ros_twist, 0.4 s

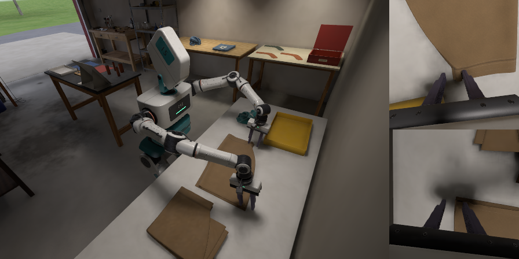R 684 -228 29, 18 -1 -98, -98 -1 -18, 47. L 559 203 33, -8 0 -100, -100 0 8, 46. Base. Camera 788 -756 872, -47 64 -61, 83 55 -5

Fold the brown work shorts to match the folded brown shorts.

right_twist: {linear: {x: 0.052, y: 0.008, z: 0.002}, angular: {x: 0.00, y: -0.23, z: 0.00}}
right_gripper: {position: 0.047}
left_twist: {linear: {x: 0.039, y: 0.001, z: 0.009}, angular: {x: 0.01, y: -0.19, z: 0.00}}
left_gripper: {position: 0.046}
cmd_vel: {linear: {x: 0.000, y: 0.000}, angular: {z: 0.000}}
